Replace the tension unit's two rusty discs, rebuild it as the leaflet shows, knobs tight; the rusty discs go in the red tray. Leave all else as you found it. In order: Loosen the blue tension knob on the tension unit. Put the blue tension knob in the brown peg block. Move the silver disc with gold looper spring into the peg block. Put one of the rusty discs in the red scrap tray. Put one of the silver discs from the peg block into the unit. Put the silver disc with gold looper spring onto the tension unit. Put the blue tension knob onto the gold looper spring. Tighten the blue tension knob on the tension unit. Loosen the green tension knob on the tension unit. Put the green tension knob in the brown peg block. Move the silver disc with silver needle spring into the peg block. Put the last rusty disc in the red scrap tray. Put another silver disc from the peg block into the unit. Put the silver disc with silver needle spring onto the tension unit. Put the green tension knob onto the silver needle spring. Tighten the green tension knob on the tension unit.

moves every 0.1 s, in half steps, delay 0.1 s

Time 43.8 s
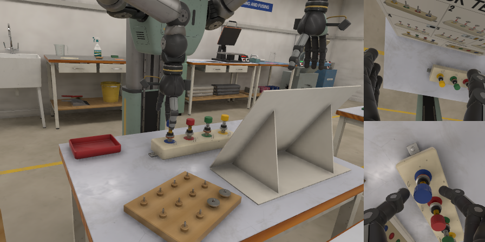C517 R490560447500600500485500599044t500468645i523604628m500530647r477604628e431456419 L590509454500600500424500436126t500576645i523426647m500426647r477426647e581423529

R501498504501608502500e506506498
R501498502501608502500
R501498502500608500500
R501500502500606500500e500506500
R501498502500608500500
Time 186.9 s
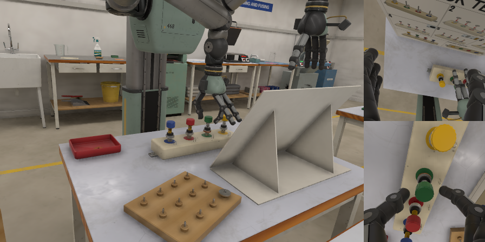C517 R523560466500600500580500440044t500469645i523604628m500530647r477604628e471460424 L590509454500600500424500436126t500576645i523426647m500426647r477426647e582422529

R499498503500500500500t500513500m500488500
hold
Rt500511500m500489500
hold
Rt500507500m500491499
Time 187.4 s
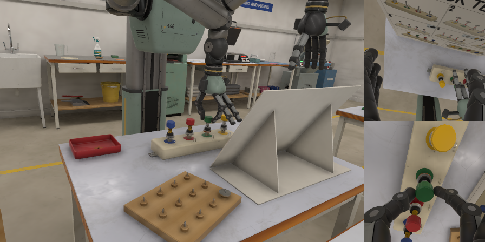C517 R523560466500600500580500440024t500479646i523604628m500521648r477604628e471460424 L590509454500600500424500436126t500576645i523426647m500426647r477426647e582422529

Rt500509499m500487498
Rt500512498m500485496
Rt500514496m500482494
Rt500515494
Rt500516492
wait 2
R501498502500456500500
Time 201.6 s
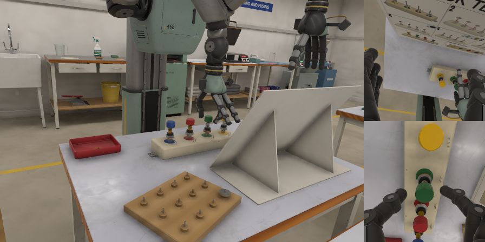C517 R523560466500600500568500426048t500465645i523604628m500531647r477604628e480435435 L590509454500600500424500436126t500576645i523426647m500426647r477426647e582423529

Rm500499499
hold
hold
R498498501500544500500
R498498501500590500500
R498500501500604500500e493520488
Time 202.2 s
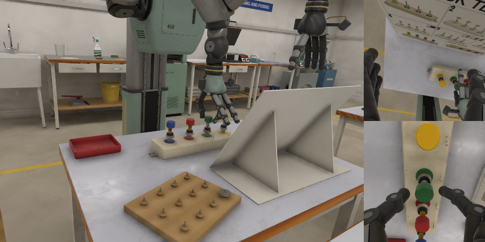C517 R523560466500600500557500418043t500469645i523604628m500529646r477604628e479436434 L590509454500600500424500436126t500576645i523426647m500426647r477426647e582423529

R498500501500608500500
R500498500500608500500
R499498503500606500500
R498498501500608500500
R496500501500606500500e491522488
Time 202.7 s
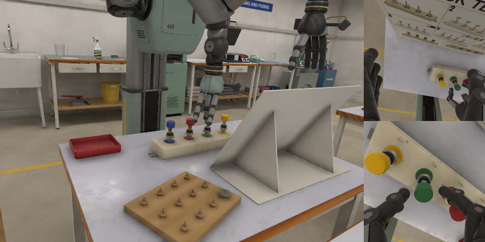C517 R523560466500600500461500408043t500469645i523604628m500529646r477604628e476442430 L590509454500600500424500436126t500576645i523426647m500426647r477426647e582423529

R496500501500606500500
R499498503500606500500e495518493
R498498501500608500500
R499498503500606500500
R497500503501606502500
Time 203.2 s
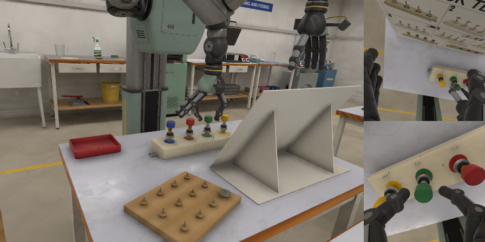C517 R523560465500600500401500485043t500469645i523604628m500529646r477604628e474448427 L590509454500600500424500436126t500576645i523426647m500426647r477426647e582423529

R498500501501608502500e495516493
R499498503500606500500
R499498503500606500500
R497500503500606500500
R499498503500608500500e499516498
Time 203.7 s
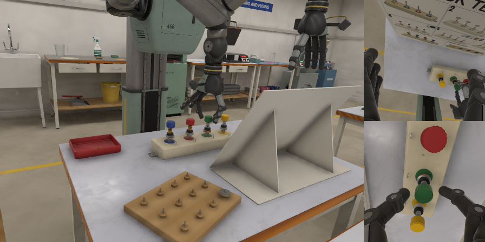C517 R522560466500600500435500576043t500469645i523604628m500529646r477604628e472453425 L590509454500600500424500436126t500576645i523426647m500426647r477426647e582423529

R499498503500606500500
R499498503501608502500
R500500504501606502500
R499500503500608500500e497514497
R499498503500606500500e503488503
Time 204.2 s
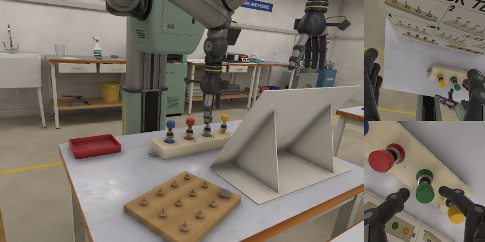C517 R522560466500600500531500595043t500469645i523604628m500529646r477604628e471459424 L590509454500600500424500436126t500576645i523426647m500426647r477426647e582423529

R501498502500604500500
R501498504500606500500e499506498
R499498503500606500500e503506501
R501498502500608500500e503490501
R501500502500608500500
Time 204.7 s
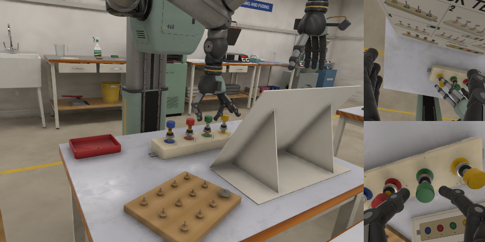C517 R523560466500600500597500524043t500469645i523604628m500529646r477604628e471458424 L590509454500600500424500436126t500576645i523426647m500426647r477426647e582423529

R499498503500606500500e497510497
R498498501500598500500
R498498501500560500500
R499500503500520500500
R501498502
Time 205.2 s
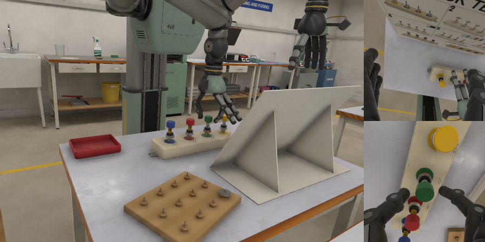C517 R523560466500600500581500441043t500469645i523604628m500529646r477604628e471460424 L590509454500600500424500436126t500576645i523426647m500426647r477426647e582423529

R501498502500500500500
Rt500510500m500490500
Rt500512500m500489500
Rm500490500
Rm500495500
